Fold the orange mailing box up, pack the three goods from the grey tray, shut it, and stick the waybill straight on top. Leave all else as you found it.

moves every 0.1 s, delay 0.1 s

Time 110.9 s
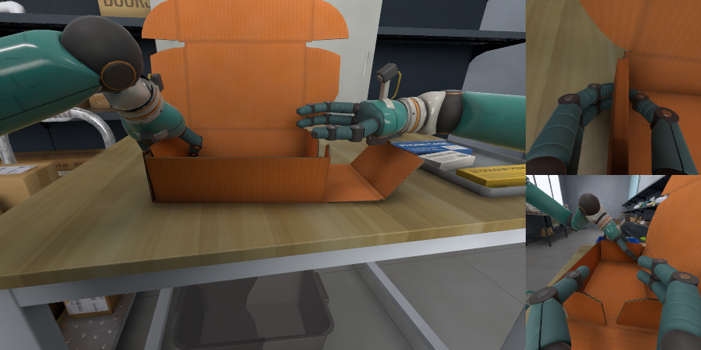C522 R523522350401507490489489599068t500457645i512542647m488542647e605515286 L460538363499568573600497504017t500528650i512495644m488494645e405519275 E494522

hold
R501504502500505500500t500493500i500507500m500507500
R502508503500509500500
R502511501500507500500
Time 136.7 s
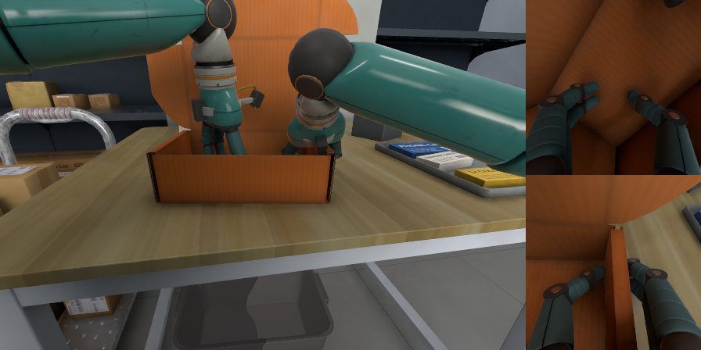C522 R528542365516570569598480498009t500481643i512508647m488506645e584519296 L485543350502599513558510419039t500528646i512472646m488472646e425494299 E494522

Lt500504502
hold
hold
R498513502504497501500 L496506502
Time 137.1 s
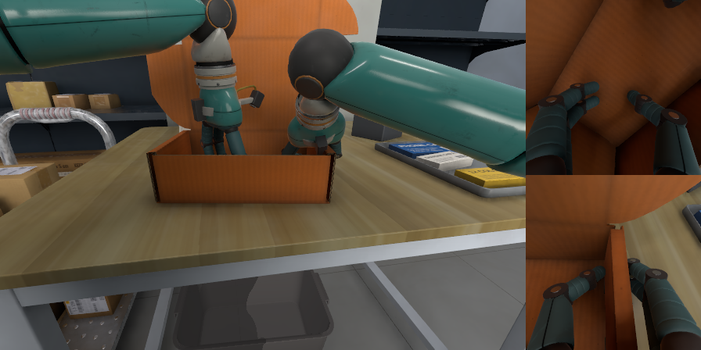C522 R528542365516570569598480498009t500481643i512508647m488506645e584519296 L485543350502599513558510419039t500529646i512472646m488472646e425494299 E494522

R499508502 L497495501
R500504502 L499484501
R500500502t500506498i500483494m500489496 L501476500t500500499
R496499501504496500500t500508498i500486495m500491497e505497499 L498483496501498501500t500497498
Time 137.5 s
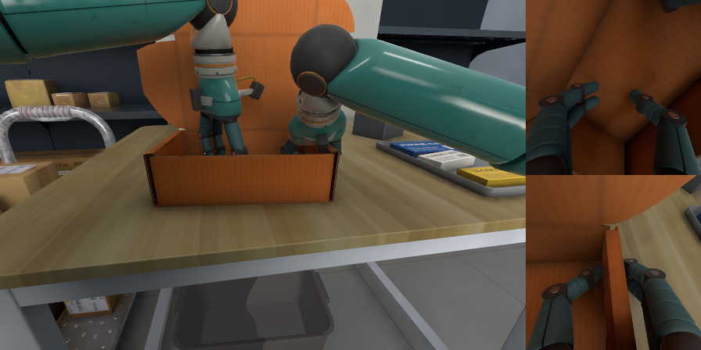C522 R527541364514570570598481499008t500478643i512505646m488503645e585519295 L485538350500599514558511419043t500532648i512472646m488472646e425492299 E494522

R490500501503493500500t500509497 L492494492500495501500
R486501501502492500500t500505499i500491497m500496499 L489501490500493500500
R486501500502492500500 L490501490500493500500
R491501500 L494501494500495500500
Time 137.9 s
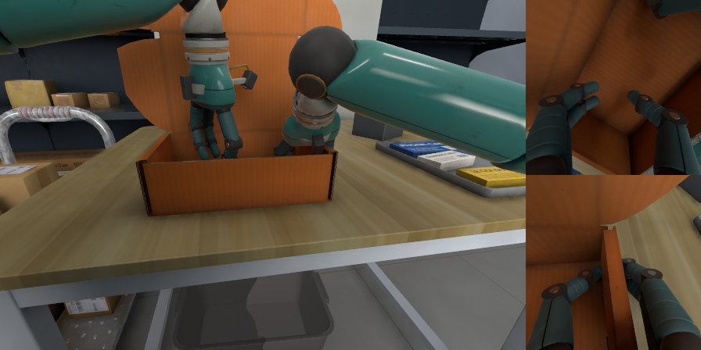C522 R523541365508569572598481508008t500478644i512503648m488503646e585518296 L481535346498599515564513424040t500529646i512472646m488472646e422491298 E494522

Rt500508498m500494498
hold
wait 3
R501500499 L500500499
hold
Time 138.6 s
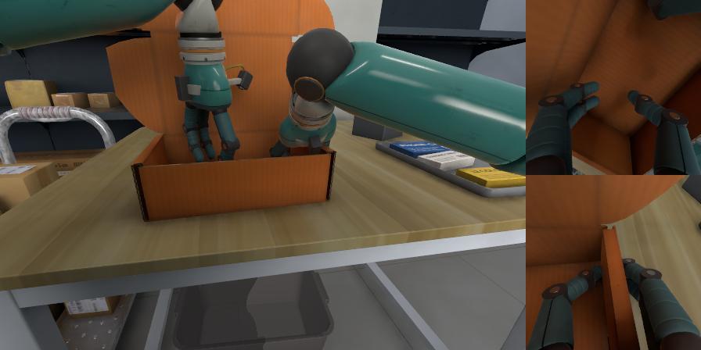C522 R521541365506568573598481510008t500478644i512503648m488502646e585518295 L480535345498599515566513426040t500529646i512472646m488472646e421492297 E494522

R501500499
hold
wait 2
B503497501
B509490502
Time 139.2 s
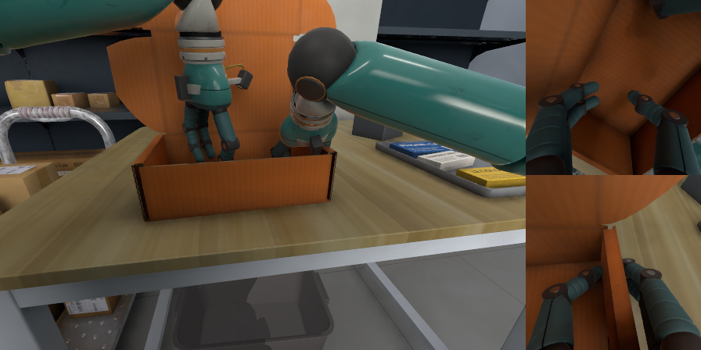C522 R522541364506568573598481510008t500478644i512503648m488503646e585518296 L480535345498599515566513426040t500529646i512472646m488472646e421492298 E494522

B517482503
B524475504
B529471505
B531469505
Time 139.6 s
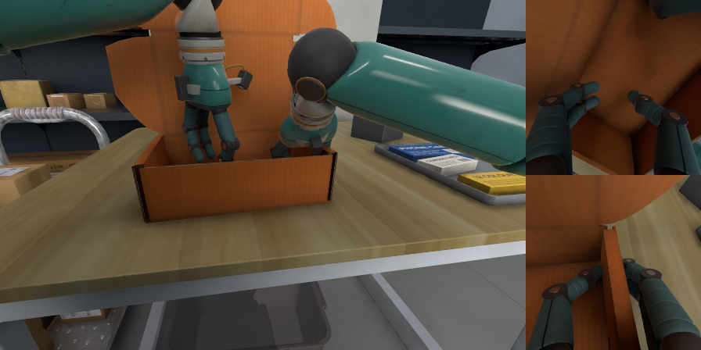C522 R522541364506568573598481510008t500478644i512503648m488503646e586518297 L480535345498599515566513426040t500529646i512472646m488472646e422492299 E494522

B531469505
B528471505
B523476504
L500500499 B517483503
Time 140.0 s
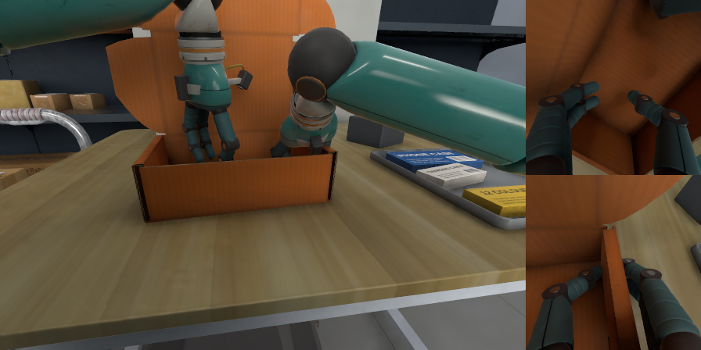C522 R522541364506568573598481510008t500478644i512503648m488503646e585518295 L480535345498599514566513426040t500529646i512472646m488472646e421492297 E494522

B509491501
hold
hold
hold
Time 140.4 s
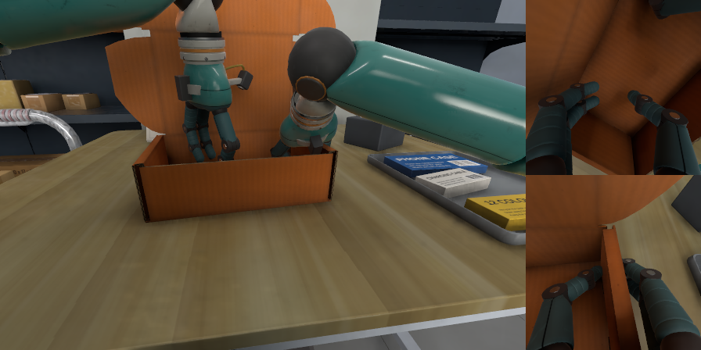C522 R522541364506568573598481510008t500478644i512503648m488503646e585518295 L481535345497599514566512426040t500529646i512472646m488472646e421492297 E494522

hold
hold
hold
hold
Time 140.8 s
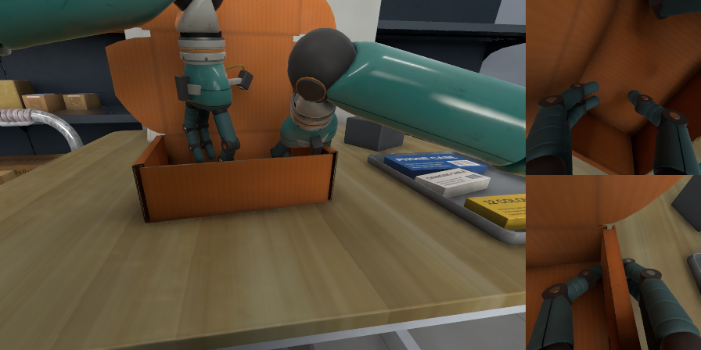C522 R522541364506568573598481510008t500478644i512503648m488503646e585518295 L481535345498599515566513426040t500529646i512472646m488472646e421492297 E494522

R500500500500504500500
R499500500500507500500
R498500499500508500500
R499500499500508500500t500508498i500490496m500492497
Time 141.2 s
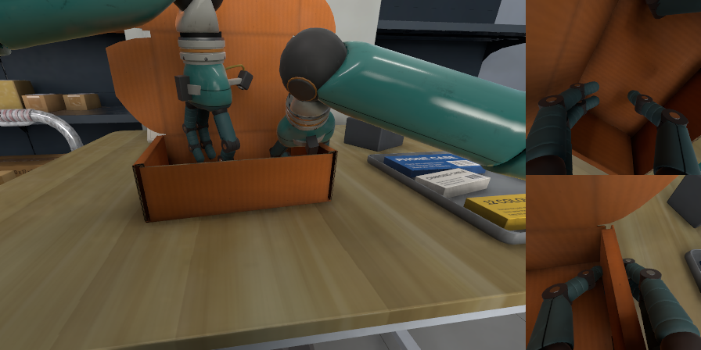C522 R521541364512568572598481502008t500478644i512503648m488503647e581519296 L481535345498599515566513426040t500529646i512472646m488472646e421492297 E494522

Ri500491496m500493497
R500500500500502500500
R500500500
hold
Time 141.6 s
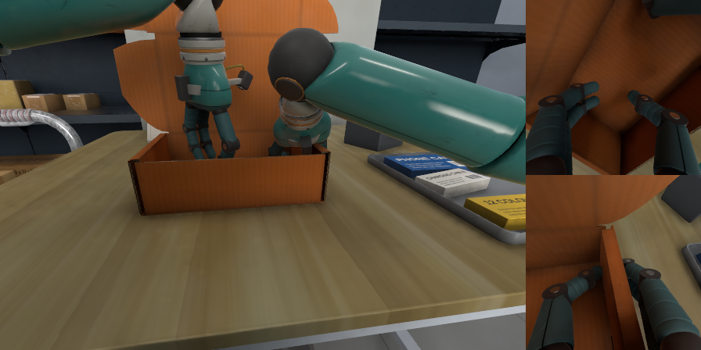C522 R521541364515568571598481498008t500478644i512503648m488503647e579520296 L481535345498599515566513426040t500529646i512472646m488472646e421492297 E494522

hold
hold
hold
R499499499
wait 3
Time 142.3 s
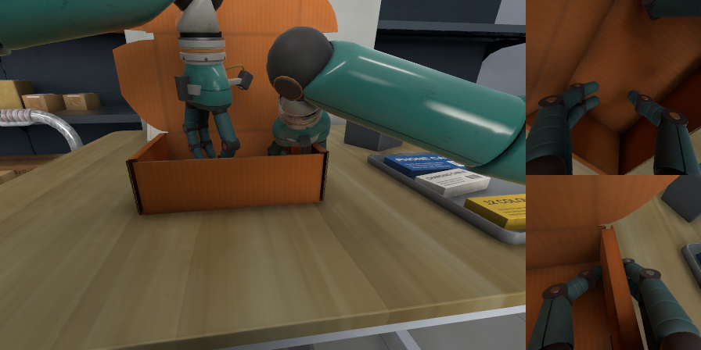C522 R521541364515568571598481498010t500477644i512504649m488503647e579520296 L481535345498599515566513426040t500529646i512472646m488472646e421492297 E494522

Rt500504499i500496498m500496498
Rt500501500i500499500m500499500
Rt500498500i500502500m500502500
Rt500497500i500503500m500503500
Rt500496500i500504500m500504500
Rt500491500i500511499m500512500
Rt500485501i500521499m500523500
Rt500489501i500522499m500521500
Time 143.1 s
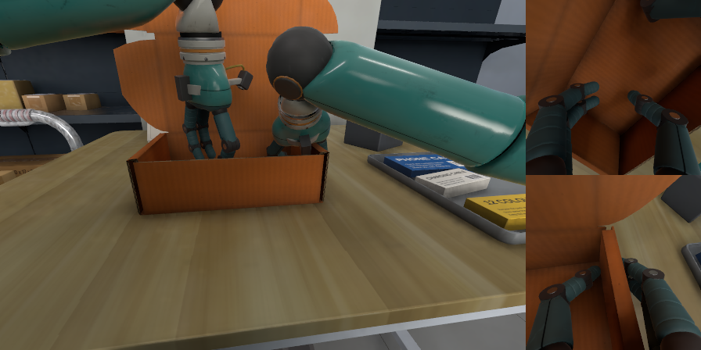C522 R521541364515568571598481498019t500472644i512508648m488508647e579520296 L481535345498599515566513426040t500529646i512472646m488472646e421492297 E494522

Rt500495501i500516499
Rt500502500
R500497500t500505500
R500490500t500507500i500501500
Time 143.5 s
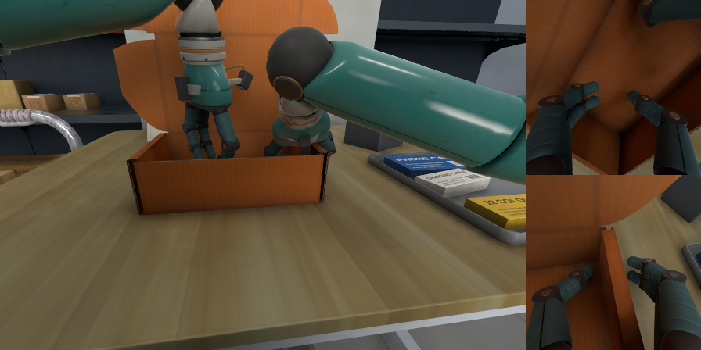C522 R521541364515568571598481498048t500463645i512529647m488528647e579519296 L481535345498599515566513426040t500529646i512472646m488472646e421492297 E494522

R500488500t500506500
hold
hold
hold
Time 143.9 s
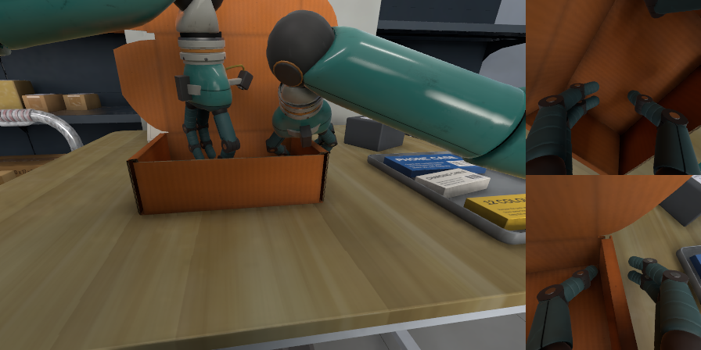C522 R521537364515568571598481498042t500469645i512529647m488529647e579519297 L481535345498599515566513426040t500529646i512472646m488472646e421492297 E494522

R499491502500492508500t500496500i500504500m500504500e517497497 L499478499500499500500
R498481502498485514500t500488500i500512500m500513500e529494495 L498456497500498499500e495467506
R499467499494488513500t500480500i500520500m500521500e520487502 L496447496500498499500e489453506
R500461497490493507500t500479500i500521500m500522500e504480512 L489453496500499498500e484455501
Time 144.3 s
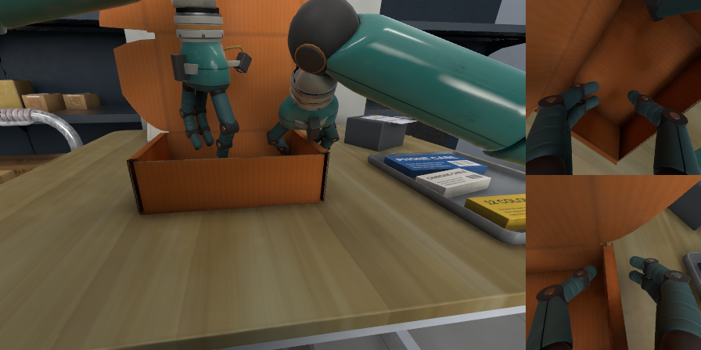C522 R520533364501570572599491508050t500466645i512533647m488532647e585517296 L480526345498599515567512427040t500529646i512472646m488472646e420486298 E494522

R505461497487493501500m500515499 L475462496502502493500e464469489
R516469498486489497500 L462471494505506487500e446487476
R532484501488481493500 L454476493507508484500e439499466
R545498504490473489500 L452478493508508484500e442504460
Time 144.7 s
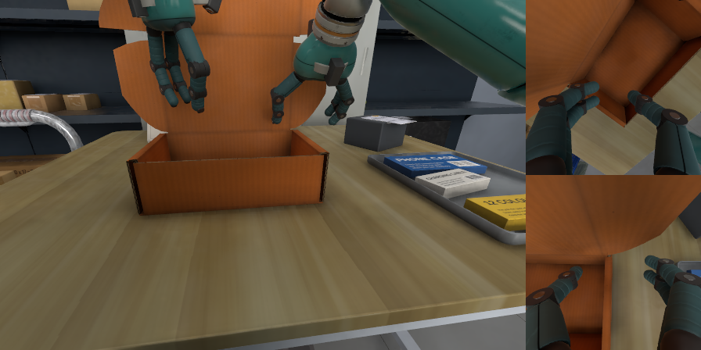C522 R525517363488582556597497526090t500446646i512553647m488553647e591505301 L468509342512597520565507424040t500529646i512472646m488472646e398473290 E494522

R552506505491469488500 L451479493508508485500e448508456
R553507506491468488500 L451479494508509485500e454505454
R552507506491468488500 L455481499507509484500
R551507505491468488500 L460482507507508484500
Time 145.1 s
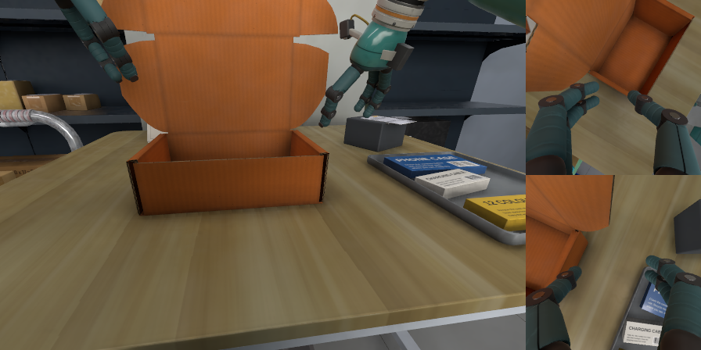C522 R544519365483590539578488561091t500445645i512553647m488554646e604499297 L451500340533590527557503418040t500529646i512472646m488472646e382475275 E494522

R551506506491468488500 L469484520505507485500
R552507506491467488500 L478487533503507486500
R552508506491467488500 L487490543502507486500
R551508506491468487500 L493492545502507487500
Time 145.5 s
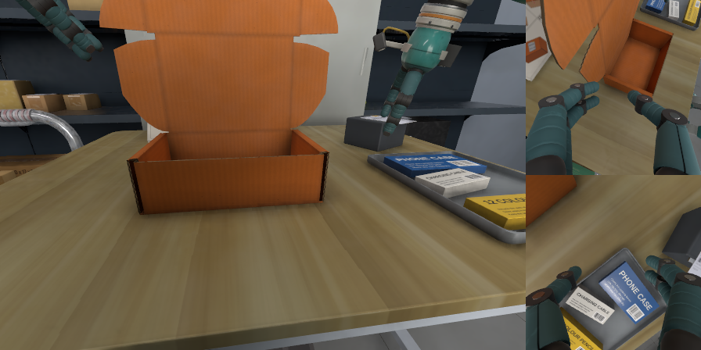C522 R566522367485597519539488591091t500445645i512553647m488554646e610491296 L438493347556578528548497412040t500529646i512472646m488472646e377477269 E494522

R551507506491468487500 L497495529502504492500
R548506505492469488500 L499499511
R529503502495481493500 L499500501
R510501500499493497500
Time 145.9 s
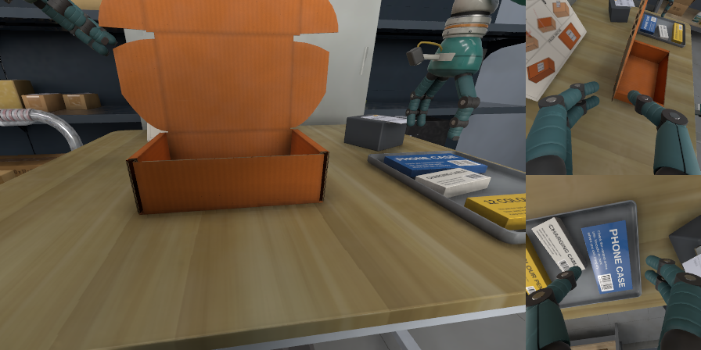C522 R590525369499600500489500599091t500445645i512553647m488554646e609483298 L436490360568569525541493409040t500529646i512472646m488472646e384479278 E494522

hold
hold
hold
hold
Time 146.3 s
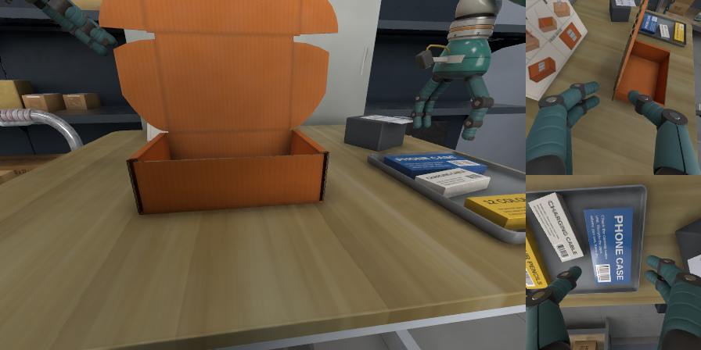C522 R590525369500600500486500599091t500445645i512553647m488554646e609483298 L436490360567570526541494409040t500529646i512472646m488472646e384479278 E494522

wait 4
L500499500
hold
hold
hold
R506521498
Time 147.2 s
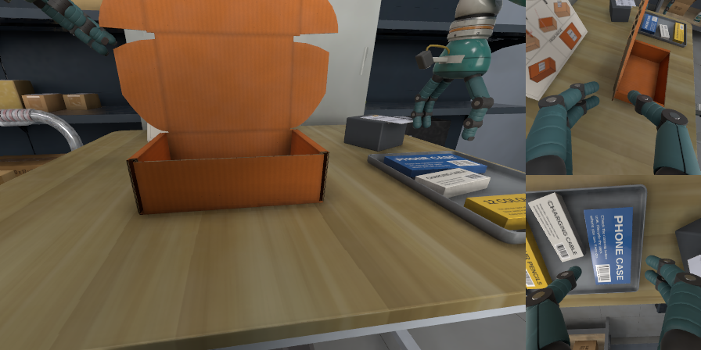C522 R590525369500600500486500599091t500445645i512553647m488554646e609483298 L436490360567570526541494409040t500529646i512472646m488472646e384479278 E494522

R512541496500501500500
R510544496
R504532499500501500500
R500517500
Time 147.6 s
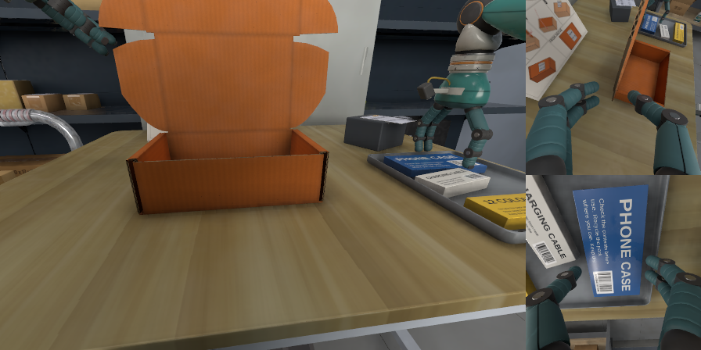C522 R594541367500600500488500599091t500445645i512553647m488554646e611490295 L436490360567570526541494409040t500529646i512472646m488472646e384479278 E494522

R499506500
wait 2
Rt500506500i500497500m500495500
Rt500507500i500496500
Rm500495500
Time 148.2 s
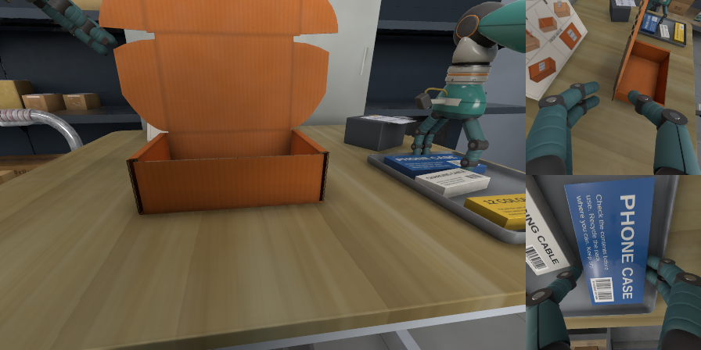C522 R594543367500600500488500599090t500446645i512553647m488553646e611491295 L436490360567570526541494409040t500529646i512472646m488472646e384479278 E494522

Rt500502500i500496500m500494500
Rt500496500i500496500m500499500
Ri500495500
hold
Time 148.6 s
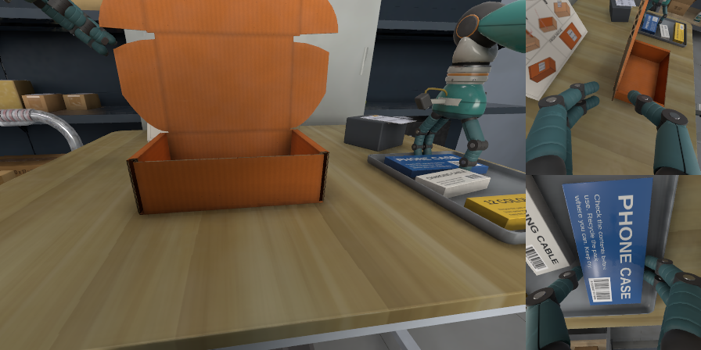C522 R594543367500600500488500599084t500448645i512549647m488549646e611491295 L436490360567570526541494409040t500529646i512472646m488472646e384479278 E494522

Rt500503500i500499500m500498500
Rt500508500i500497500m500494500
Rt500512500i500494500m500491500
R500498500t500511500i500492500
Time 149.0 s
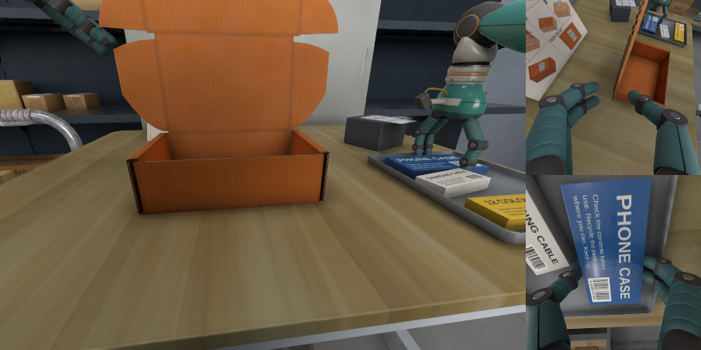C522 R594543367500600500488500599081t500449645i512548647m488548646e611491295 L436490360567570526541494409040t500529646i512472646m488472646e384479278 E494522

R500487500t500511500i500490500m500491500
R499474500m500490500
R497463499t500511500m500491500
R492459498
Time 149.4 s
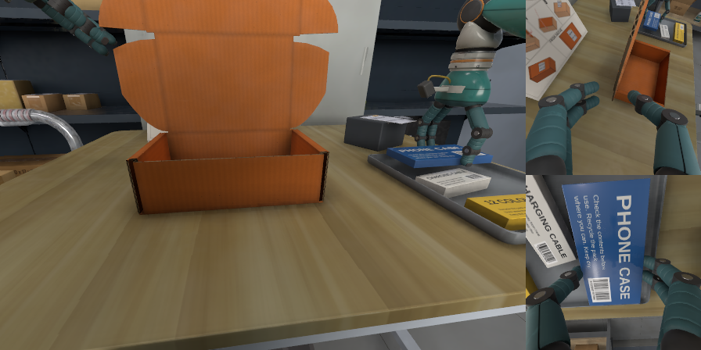C522 R593533367500600500488500599080t500450646i512546647m488547646e611487296 L436490360567570526541494409040t500529646i512472646m488472646e384479278 E494522

R483462495e500482504
R472470491e500481504
R460481486e500483503
R451489482500499500500e498486504
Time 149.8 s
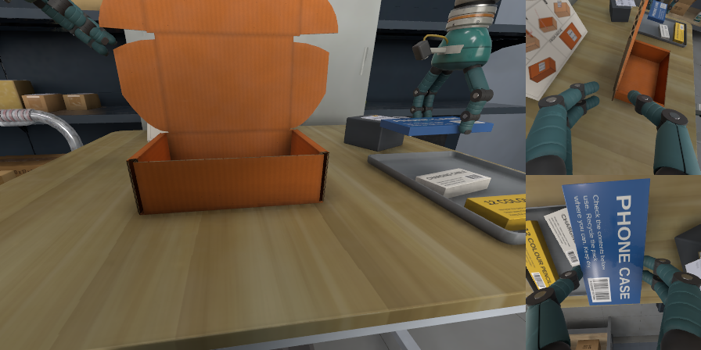C522 R582520363500600500488500599080t500450646i512546647m488547646e611479297 L436490360567570526541494409040t500529646i512472646m488472646e384479278 E494522

R447493480e494490506
R447492480e490488509
R446493481e486492511
R445494482499499501500e481493514
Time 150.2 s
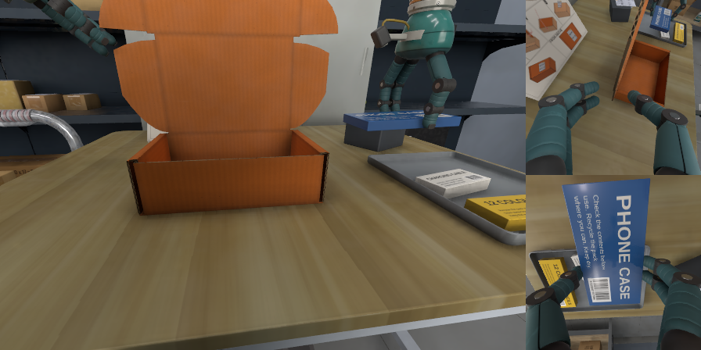C522 R562518356501600500487500599080t500450646i512546647m488547646e609476299 L436490360567570526541494409040t500529646i512472646m488472646e384479278 E494522

R445495484e476494516
R445496487e472495517
R444498490e467492518
R443500493e464493517
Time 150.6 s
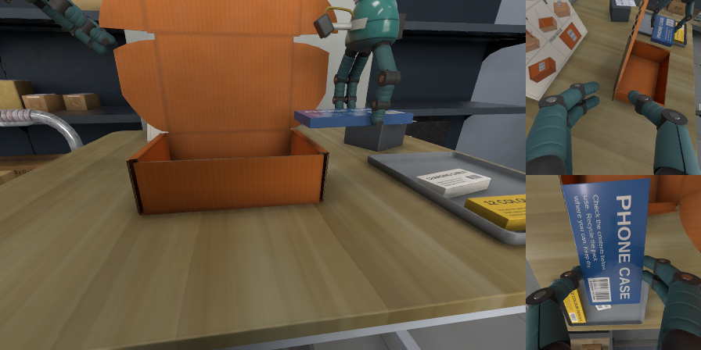C522 R535516349500600499486501599080t500450646i512546647m488547646e595472308 L436490360567570526541494409040t500529646i512472646m488472646e384479278 E494522

R442500496
R442502497
R443502497
R443502497
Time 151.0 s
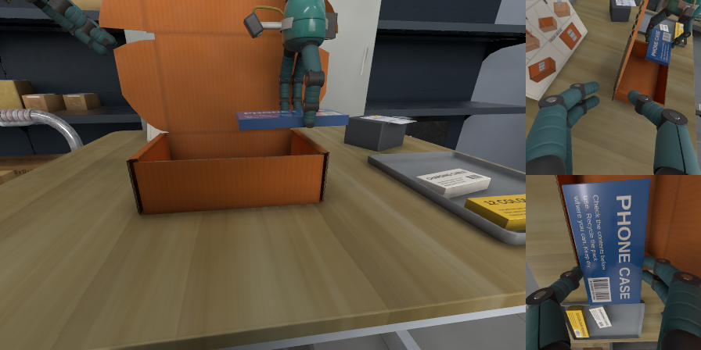C522 R510517347500600499486501599080t500450646i512546647m488547646e575472315 L436490360567570526541494409040t500529646i512472646m488472646e384479278 E494522

R443502497501500500500
R446501497
R466501498
hold
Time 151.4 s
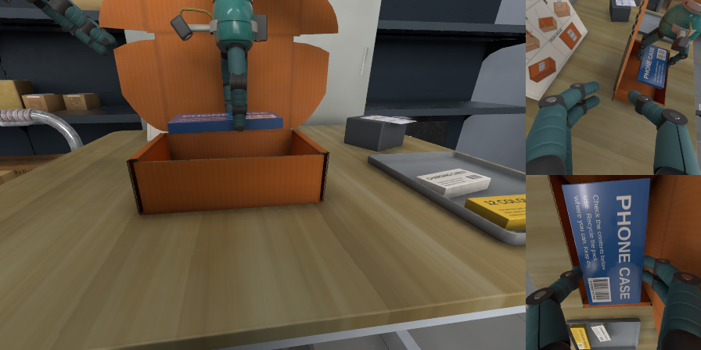C522 R490517346501600500486500599080t500450646i512546647m488547646e556472316 L436490360567570526541494409040t500529646i512472646m488472646e385479278 E494522

R500500500
hold
hold
R508518502e510507500
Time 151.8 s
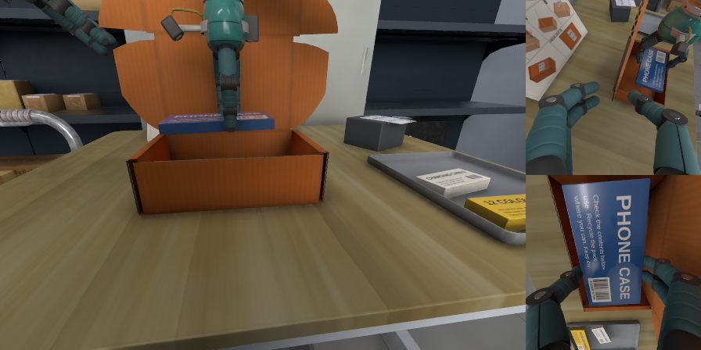C522 R489517346500600500486500599080t500450646i512546647m488547646e556472316 L436490360567570526541494409040t500529646i512472646m488472646e384479278 E494522

R514538504e516517499
R512549503
R504549501
R500540499
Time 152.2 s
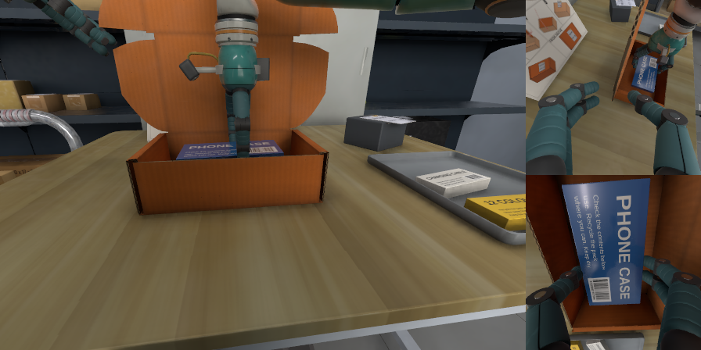C522 R493536347500600500486500599080t500450646i512546647m488547646e560481315 L436490360567570526541494409040t500529646i512472646m488472646e384479278 E494522

R499525500
R500512501
hold
hold
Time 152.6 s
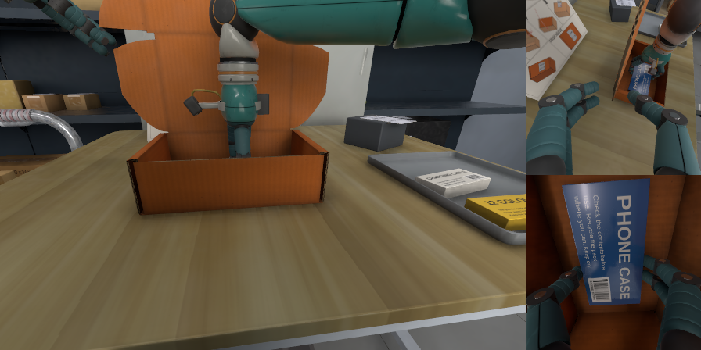C522 R493543347500600500486500599080t500450646i512546647m488547646e560485315 L436490360567570526541494409040t500529646i512472646m488472646e384479278 E494522

hold
R500499500t500506500i500496500m500496500
R500497500t500501500i500500501m500500501
R500494500t500498500i500502500m500502500
R500490500t500497500i500503500m500503500
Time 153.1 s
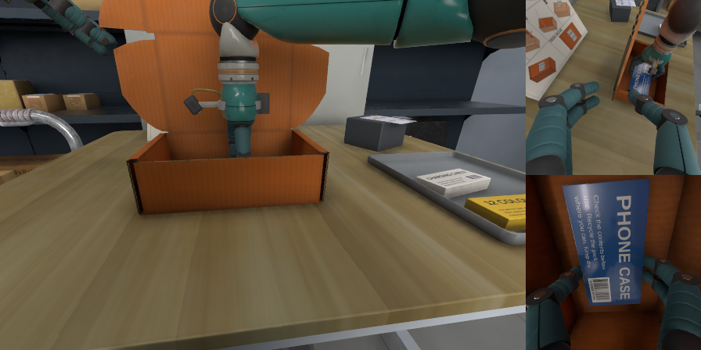C522 R493542347500600500486500599082t500449646i512548647m488548647e560485315 L436490360567570526541494409040t500529646i512472646m488472646e384479278 E494522

R500480499t500496500i500503500m500503500
R501469499t500495500i500505500m500505500
R501460499t500498500e502477503
R503458498
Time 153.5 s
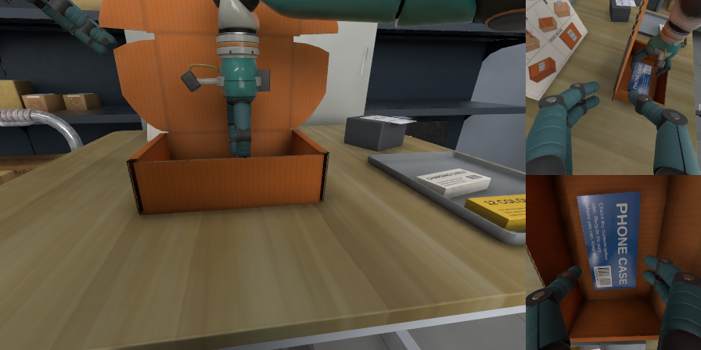C522 R494532347500600500486500599090t500444646i512552647m488552647e561481315 L436490360567570526541494409040t500529646i512472646m488472646e384479278 E494522

R513464499
R526474500i500501499
R541486502
R551495502
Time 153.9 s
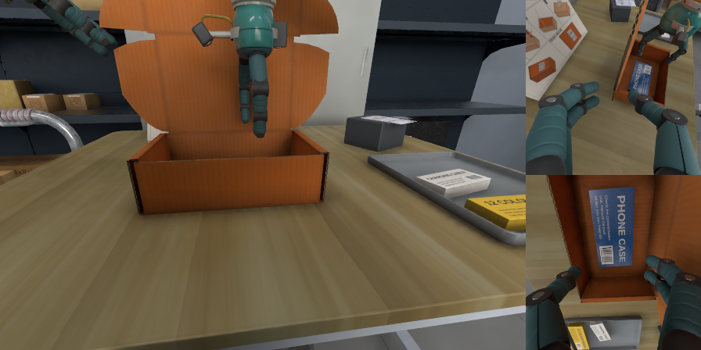C522 R501518347500600500486500599092t500445646i512553647m488554647e566473316 L436490360567569526541494409040t500529646i512472646m488472646e384479278 E494522

R556499503
R556498503e548496487
R556498502
R555499500
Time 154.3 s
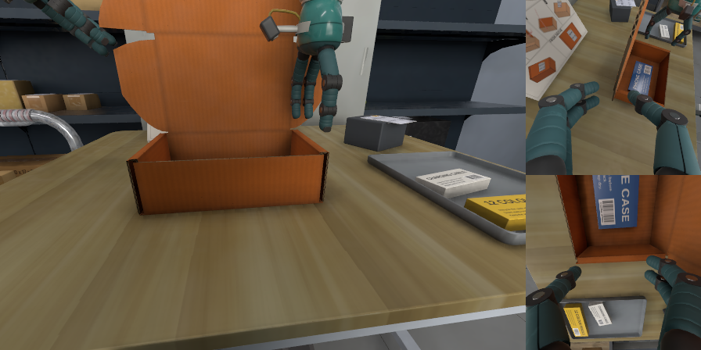C522 R528517348500600500486500599092t500445646i512554646m488554647e591472310 L436490360567569526541494409040t500529646i512472646m488472646e384479278 E494522

R553501496
R552502492
R549504486
R547506482
